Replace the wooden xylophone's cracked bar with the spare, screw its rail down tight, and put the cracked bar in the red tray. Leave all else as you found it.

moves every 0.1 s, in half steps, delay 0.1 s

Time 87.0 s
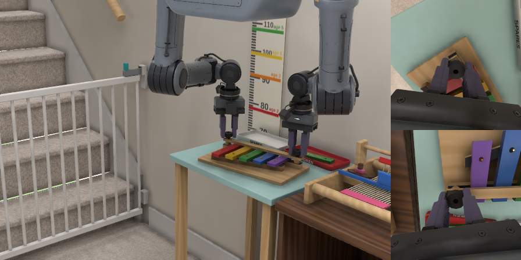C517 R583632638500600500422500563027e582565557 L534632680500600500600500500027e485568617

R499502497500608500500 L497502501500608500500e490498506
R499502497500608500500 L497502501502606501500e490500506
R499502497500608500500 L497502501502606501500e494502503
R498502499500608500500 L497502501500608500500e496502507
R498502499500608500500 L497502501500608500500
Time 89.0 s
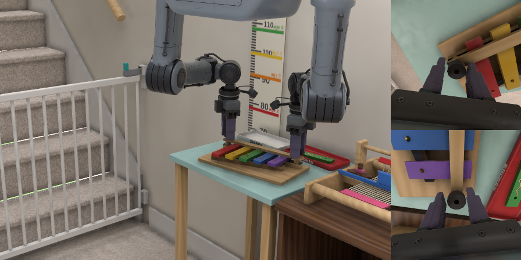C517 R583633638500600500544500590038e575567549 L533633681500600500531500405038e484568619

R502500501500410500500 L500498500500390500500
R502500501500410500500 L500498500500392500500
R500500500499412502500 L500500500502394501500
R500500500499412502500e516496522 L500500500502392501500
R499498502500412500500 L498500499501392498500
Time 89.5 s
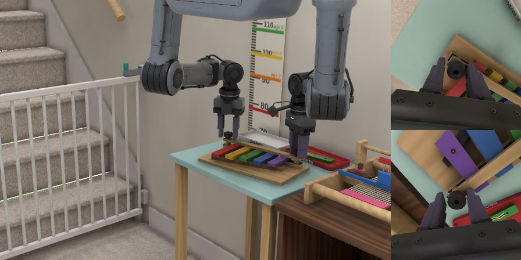C517 R583633638500600500452500588038e579566553 L533632681500600500599500490038e481567612

R500500500500412500500 L503500499501392498500
R498500499498412499500 L500500500500392500500
R500500500498412499500 L499500502502392501500
R501500503499412502500 L500500500500392500500
R500500500499412502500e520490517 L498500499500392500500
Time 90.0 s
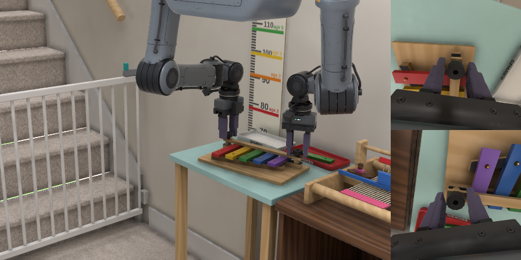C517 R583632638501600500405501530038e584565557 L533632681500600500567499574038e479566610

R501500498500412500500e508496506 L501500498500392500500
R498500499500412500500e499500502 L497500501499392502500
R500500500500412500500e497500501 L499500502500392500500
R502500501500412500500e503498504 L502500501500392500500
R500500500498410499500e504496505 L501500498500392500500
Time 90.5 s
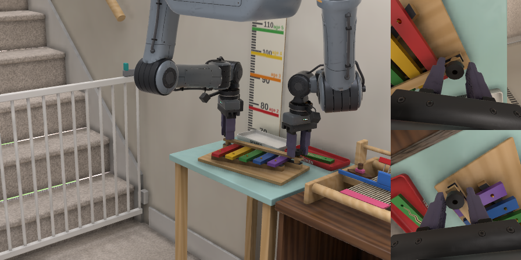C517 R583632638500600500415500448038e587564559 L533632681500600500469500595038e478566610

R500500500498410499500e501498503 L500500500500392500500
R500500500500412500500e500500500 L499500502500392500500
R500500500500410500500e500502500 L500500500500392500500
R500500500500410500500e498500499 L500500500500392500500e513506523
R500500500499412502500e498500499 L500500500500394500500
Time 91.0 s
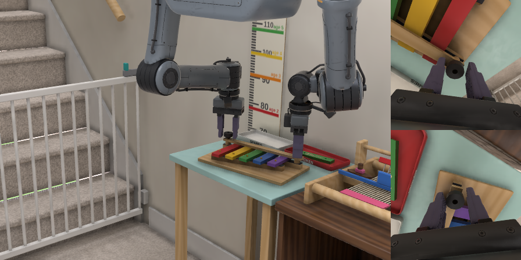C517 R583632638501600500493500400038e587563559 L533632680500600501401500511038e480567613

R500500500500412500500e498500499 L500500500497394501500
R500500500500410500500e501500498 L500500500497392501500
R500500500500410500500e500500500 L499500502500392500500e514504516
R500500500500410500500e498500499 L500500500500392500500e504500505
R500500500500430500500e498500499 L501502498500416500500
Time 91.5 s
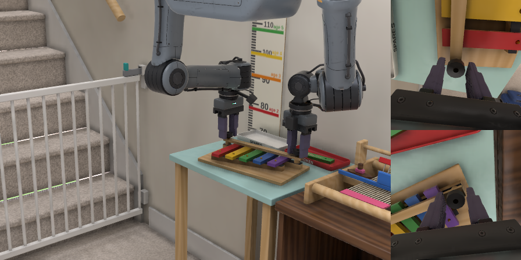C517 R583632638500600500565500424038e587563559 L533632681501600500433501426038e484568617

R498500499500468500500 L498500499500462500500
L502500501500490500500
L499500502
hold
R500500500500500500462 L500500500500502500462
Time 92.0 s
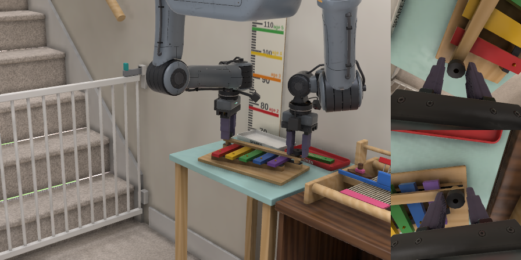C517 R583632637501600500580499440038e587563559 L533632681500600500456500410038e485568618

hold
hold
hold
hold
hold
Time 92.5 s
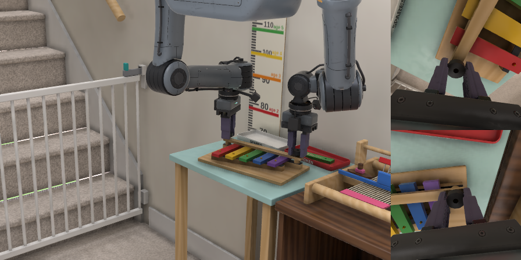C517 R583632637501600500580499440028e587563559 L533632681500600500455500411029e485568618

R500500500500524500500 L500500500500524500500
R500500500500564500500 L500500500500568500500
R502500501500592500500 L498500499500598500500
R500500500500600500500 L498500499500608500500
R500500500500600500500 L498500499500610500500
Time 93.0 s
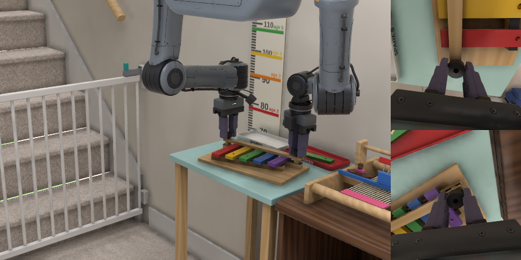C517 R583632638500600500541500409028e583565557 L533632681501600500415501447029e483568615

R501500498500600500500 L498500499502610501500
R501500498500600500500 L498500499502610501500
R501500498501600498500 L498500499500610500500
R501500498501600498500 L497500501500608500500
R501500498500600500500 L497500501502608501500
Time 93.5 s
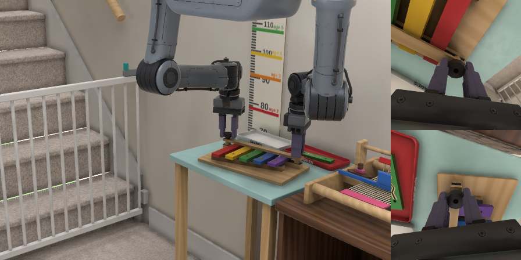C517 R583632638500600500441500420027e576567550 L534632680501600500417501555029e479566611

R499500497500600500500 L497500501502610501500
R499500497500600500500 L495500502502608501500
R501500498500600500500 L495500502502608501500
R501500498500602500500 L496500503502610501500
R501500498499602497500 L495500504502610501500
